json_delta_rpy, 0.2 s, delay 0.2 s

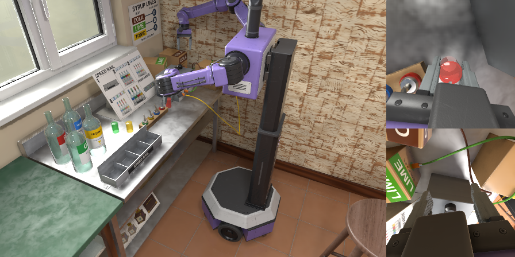R 581 -373 1023, -4 13 -99, -94 -34 0, 68. L 523 3 823, 28 -19 -94, -57 -82 0, 35. Base. Camera -244 1373 1737, 33 -74 -59, -92 -40 -1

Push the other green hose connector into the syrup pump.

{"left": {"position": {"x": -14.0, "y": -1.6, "z": 38.7}, "grip": 0.31}}
